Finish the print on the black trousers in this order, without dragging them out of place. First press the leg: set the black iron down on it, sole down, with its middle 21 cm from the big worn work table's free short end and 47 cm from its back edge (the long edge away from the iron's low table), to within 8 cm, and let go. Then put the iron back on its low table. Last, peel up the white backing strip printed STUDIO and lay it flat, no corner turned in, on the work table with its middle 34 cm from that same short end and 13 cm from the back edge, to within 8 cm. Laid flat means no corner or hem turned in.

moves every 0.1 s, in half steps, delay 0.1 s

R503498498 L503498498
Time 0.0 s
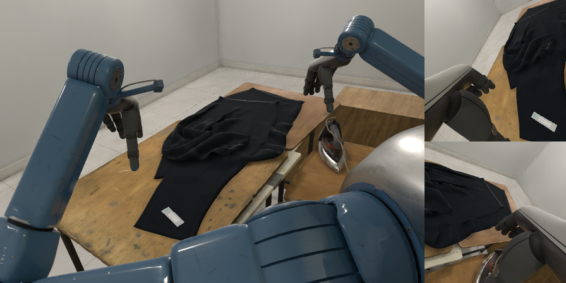C530 R584610505500600500481500598136t521485675i530648677m506649678r482650673l460647646e680601433 L435599422500600500519500402136t521515675i530352677m506351678r482350673l460353646e407611315

R512502506500494500500t500503501i500497501m500496500r500496500l500497501
R526508518500486500500t500507501i500493501m500493500r500493500l500495503
R539514528500476500500t500510501i500490501m500490500r500490500l500493504
R545516533501468502500t500510500i500490500m500490500r500490500
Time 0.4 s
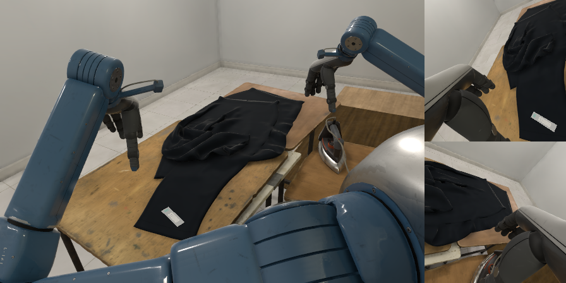C530 R587612507501600499474501597131t521490677i530642678m506644678r482644673l460643648e682601432 L436599422500600500519500402136t521515675i530352677m506351678r482350673l460353646e407611315

R545516533501466502500t500510500i500491500m500490500r500490500l501494503
R541516531500464503500t500510500i500491500m500490500r500490500l500494503 L502496499
R537516529500464503500t500510500i500490500m500489500r500490500l500492503
R535516526502464503500t500511500i500490500m500489500r500490500l500492503
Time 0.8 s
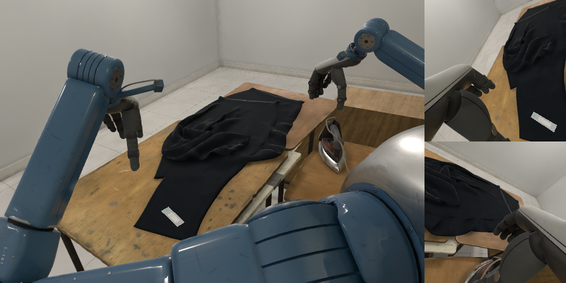C530 R595615515501600499450501586105t521503677i530629678m506630678r482630673l461635652e689602429 L436599422500600500519500402136t521515675i530352677m506351678r482350673l460353646e407611315

R535516523502464503500t500511500i500490500m500489500r500489500l500493502
R535516523501464502500t500511500i500490500m500490500r500489500l500492501
R534516525501464502500t500503500i500499500m500499500r500495500l500491501
R531518524501464502500t501514499i500493499m500496499r500496500l500492500
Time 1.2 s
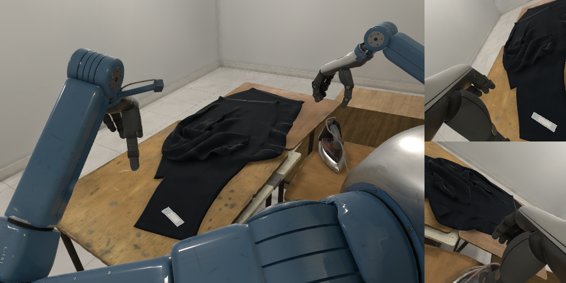C530 R602619520501600500428501570078t521517677i530616678m506616678r482616673l461623655e692603427 L436599422500600500519500402136t521515675i530352677m506351678r482350673l460353646e407611315

R531520521501464502500t499500500i500498500m500497500l500499500
R531522521500464500500t500501500i500499500m500499500l500498500
R533524523500464500500i500500501m500499500
R530526523500464500500i500499500m500499500
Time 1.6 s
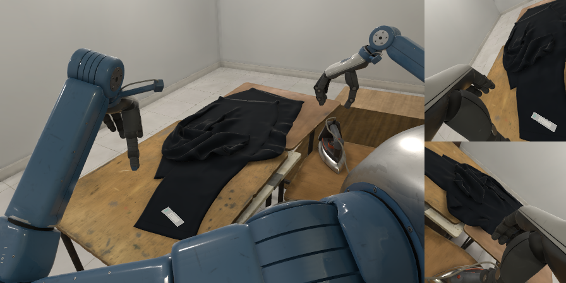C530 R608624525500600500412500548073t521520677i530614678m506615678r482614673l461618655e690603428 L436599422500600500519500402136t521515675i530352677m506351678r482350673l460353646e407611315

R530532523500464500500
R529538521500464500500
R526544518500470500500
R516546511502476499500
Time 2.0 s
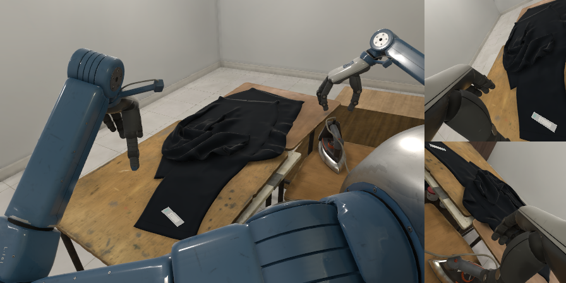C530 R614632530499600500403499523072t521520677i530613678m506613678r482614673l461617655e684601431 L436599422500600500519500402136t521515675i530352677m506351678r482350673l460353646e407611315

R511534504502484499500
hold
hold
R500496497
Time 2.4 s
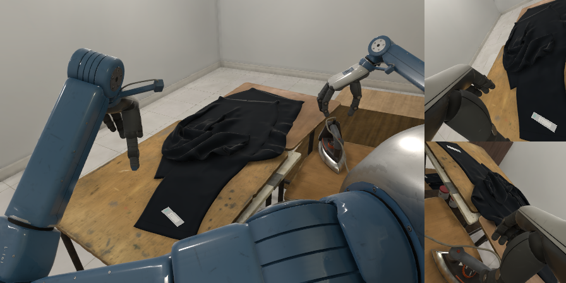C530 R616638532499600500401499513072t521520677i530613678m506613678r482614673l461617655e681602432 L436599422500600500519500402136t521515675i530352677m506351678r482350673l460353646e407611315

R502498499500500500500
R502504499
R499522498
R496544498e490514500
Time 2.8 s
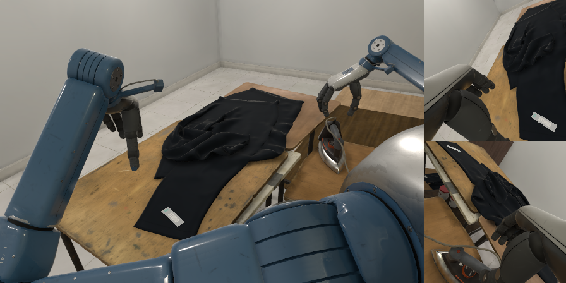C530 R615638532500600500401500513072t521520677i530613678m506613678r482614673l461617655e681602432 L436599422500600500519500402136t521515675i530352677m506351678r482350673l460353646e407611315

R494566499e489520498
R500576500499502498500t500502500i500498500m500498500r500498500l500498500
R504578499t500505500i500494500m500495500r500494500l500495500
R510572497t500508500i500491500m500492500r500491500l500492500
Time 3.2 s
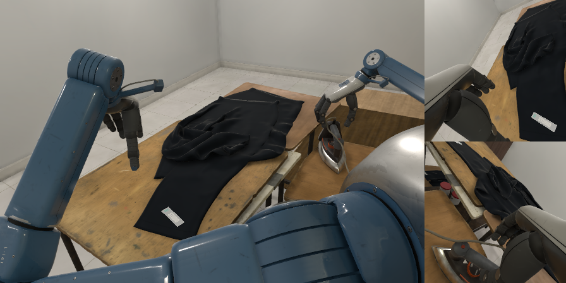C530 R614653532501600499401501514069t522521677i530612678m506612678r482613673l461616655e680606431 L436599422500600500519500402136t521515675i530352677m506351678r482350673l460353646e407611315

R512556496503500500500t500510500i500495500m500490500r500495500l500490500
R511538494t500503500i500495500m500495500r500495500l500495500
R508518497t500503500i500496500m500496500r500496500l500496500
Ri500498500m500499500r500496500
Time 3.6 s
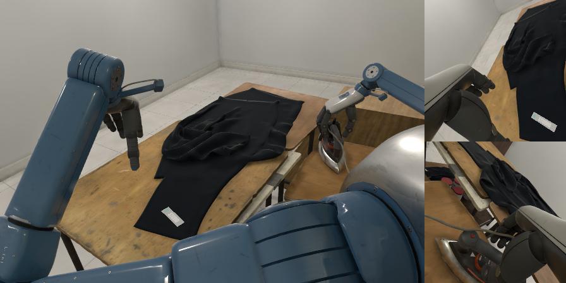C530 R616664531500600500401501514052t522530677i530604678m506603678r482604673l461606655e680612429 L436599422500600500519500402136t521515675i530352677m506351678r482350673l460353646e407611315

Rt500512498i500494499m500497499r500494500l500495500
Rt500501500i500497500m500498500r500497500l500498500
Rt500502500i500495500m500496500r500495500l500495500
Rt500501501i500496500r500495500l500495500
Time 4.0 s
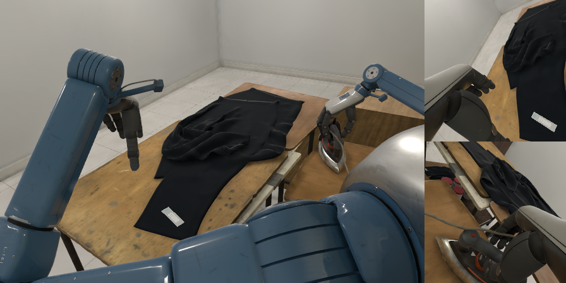C530 R617664532501600500401501514043t522535676i530599678m506600677r482599673l461602655e680612429 L436599422500600500519500402136t521515675i530352677m506351678r482350673l460353646e407611315

Ri500495500m500496500r500495500l500495500
Rt500503500i500495500m500496500r500495500l500495500
Rt500504500i500495500m500496500r500495500l500495500
Ri500495500m500496500r500495500l500494500
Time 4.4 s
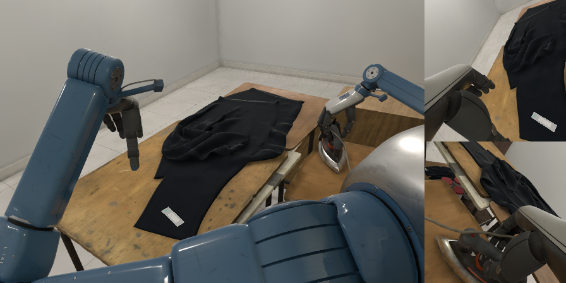C530 R617664532501600500401501514035t522538676i530593678m506595677r482592673l461595655e680612429 L436599422500600500519500402136t521515675i530352677m506351678r482350673l460353646e407611315

Rt499504500i500495500m500496500r500495500l500494500
Rt499504500i500495500m500496500r500495500l500494500
Rt500504500i500494500m500496500r500499500l500494500
Rt500499500i500499500m500496501r500501499l501494500
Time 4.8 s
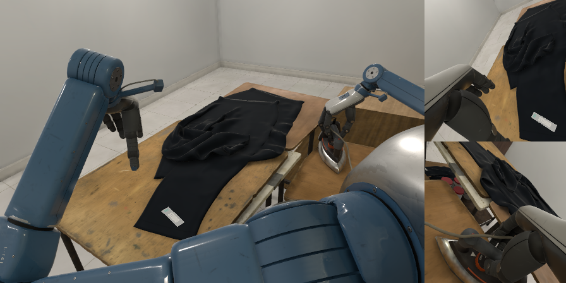C530 R616664532501600500401501514025t521542677i530588678m506590677r482587673l460587655e680612429 L436599422500600500519500402136t521515675i530352677m506351678r482350673l460353646e407611315

Rt500499500m500496501l501494500
Rt500502500i500497499m499500500r500499500l500497500
Rt501515496i499489497m500497498r500499500l500501500
Rt503528492i499483495m500494497r500497499
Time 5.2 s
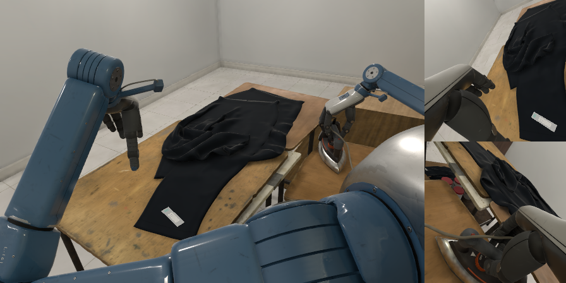C530 R616664532501600500401501514024t521542677i530587679m505588678r482588673l461581655e680612429 L436599422500600500519500402136t521515675i530352677m506351678r482350673l460353646e407611315

Rt504534488i499479493m501491496r500496499
hold
Rt503533488l500499500
Rr501496499
Rm500491497
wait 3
R502494496
R502492496
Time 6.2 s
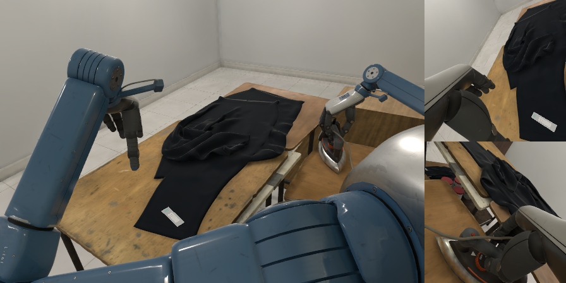C530 R617664532501600500401501514020t521545676i530586678m506587678r483588673l461582655e680612429 L436599422500600500519500402136t521515675i530352677m506351678r482350673l460353646e407611315

hold
hold
R502474496 L483498500500498500500e491482484
R502452496 L464500505500494500500e483462470
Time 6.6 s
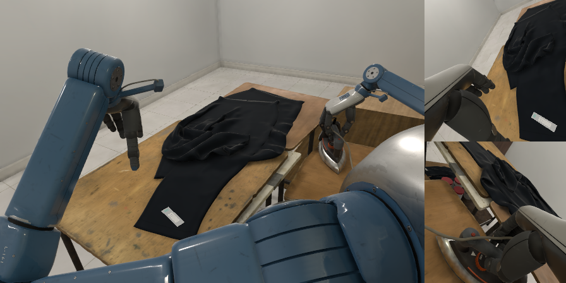C530 R617664531501600500401501514020t522545676i530586679m506587678r483587673l461582655e680612428 L435599422500600500519500402136t521515675i530352677m506351678r482350673l460353646e407611315

R502424499 L442500509500490500500e486468475
R502400499 L427500513503486500500
R499382498 L412500516503482500500
R496376495t503534488i499478493m500491496r500496499 L405502517501478502500
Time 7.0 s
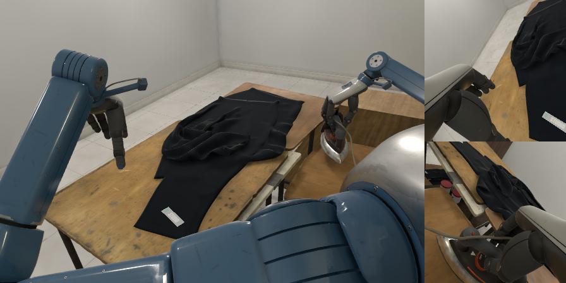C530 R617649531500600500401500514020t522545676i530587679m506586678r483587673l461582655e682608429 L422599425500600500527500404136t521515675i530352677m506351678r482350673l460353646e404605310

R487378490500502500500e492450519 L400502518501474502500
R474382482500504500500e492454516 L400502520501472502500
R450398467500506500500i498477492m501490496r500496499l500498500e491468512 L400500520501472502500
R432418454498506501500e490482507 L400500520502472503500
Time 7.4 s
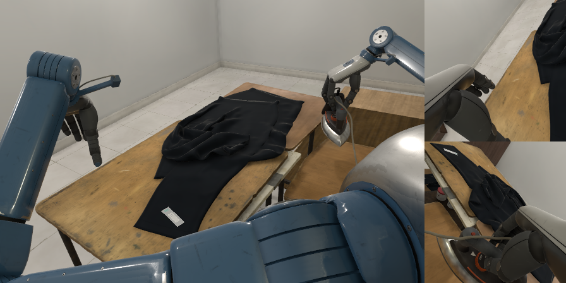C530 R613626529501600501401500516020t522545677i531587679m505586678r482587673l461582655e683599432 L402600429501600499544499410136t521515675i530352677m506351678r482350673l460353646e403603310

R415450444498506501500 L402500519502474503500
R410470440498506501500 L404500520502476503500
R406486438498506501500 L415500517501482504500
R404490437498508501500 L428500514502486506500
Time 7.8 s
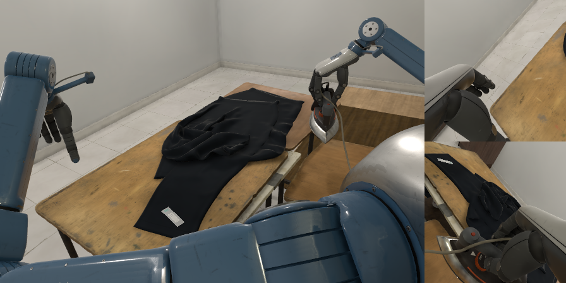C530 R595618517501600500402501521020t523545677i531586679m506586678r482586673l461580655e682599433 L381601434502600499559498419136t521515675i530352677m506351678r482350673l460353646e403601315

R403492435501508502500t502535487m500490496r501495498 L447498510502490506500
R403492435501508502500 L462496506502492503500
R404490437500508503500e463514508 L480496503502496503500
R404490437500508503500e458508511
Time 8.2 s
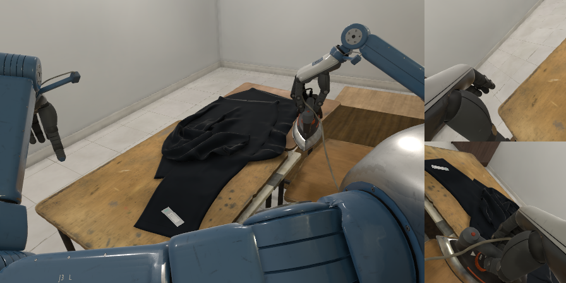C530 R574618504501600500404501527020t522545677i531586679m505586678r483586673l461580655e677603433 L370601436502600499564499423136t521515675i530352677m506351678r482350673l460353646e403600319

R404492437500508500500e453510511
R404490437500510500500e447508513
R404490437500510503500e446508511
R404490437500508503500e441504512
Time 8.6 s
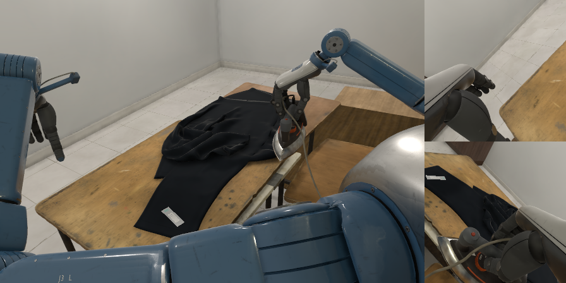C530 R553618491501600500406501534020t523545677i531586679m505586678r483586673l461580655e668605435 L369601436500600500564500423136t521515675i530352677m506351678r482350673l460353646e404600319

R404490437501508502500
R404490437501510502500
R404490437501510502500
R404490437501508502500
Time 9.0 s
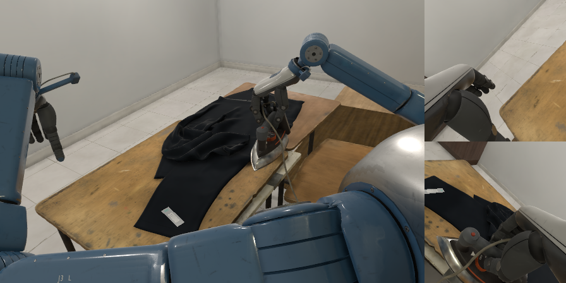C530 R533618479500600499409500540020t522545677i531586679m505586678r483586673l461580655e656606437 L369602436500600500564500423136t521515675i530352677m506351678r482350673l460353646e404600319

R405490434501508502500
R406490436501510502500
R404492437500508500500
R404492437502508499500
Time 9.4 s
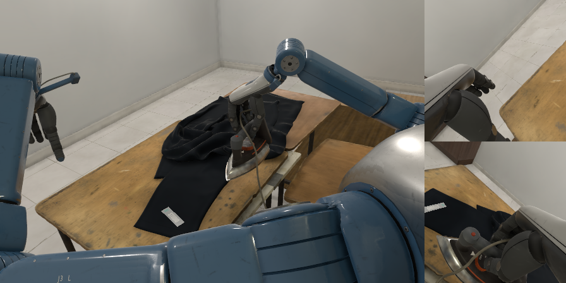C530 R512618466500600499412500547020t522545677i531586679m505586678r483586673l461580655e640606438 L369601436500600500564500423136t521515675i530352677m506351678r482350673l460353646e404600319

R404490437503508500500
R406488436501508502500
R406490436501506502500
R403492435501506502500e409480486
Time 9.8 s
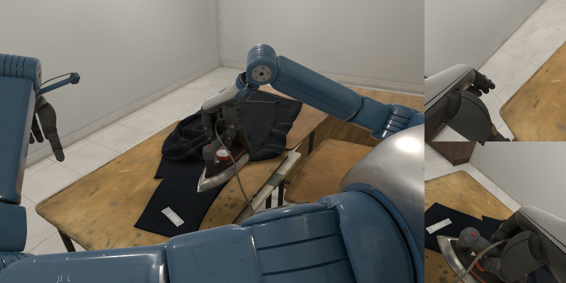C530 R492618453500600499414501552020t522545677i531586679m505586678r483586673l461580655e621604437 L369602436500600500564500423136t521515675i530352677m506351678r482350673l460353646e404600319

R403490435501506502500e422450494
R404488437501506502500e430414500
R406490438e432398499
R408498439502504503500e432394494
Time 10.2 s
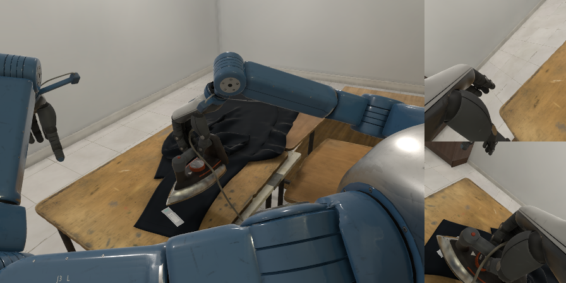C530 R471618439501600499417501555020t522545677i531586679m505586678r483586673l461580655e604594436 L369601436500600500564500423136t521515675i530352677m506351678r482350673l460353646e404600319

R417518443502502503500e438406487
R428540452e444424482
R454560469e458448484
R478566487e474482489
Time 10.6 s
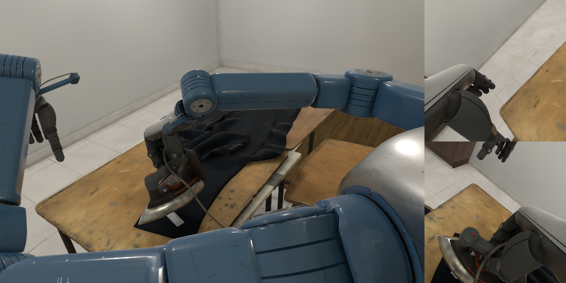C530 R453626428501600499417501555020t522545677i531586679m505586678r483586673l461580655e590575433 L369602436500600500564500423136t521515675i530352677m506351678r482350673l460353646e404600320

R496554498e495510496
R504542499e499526498
R506516501e496514498 L503494498
hold
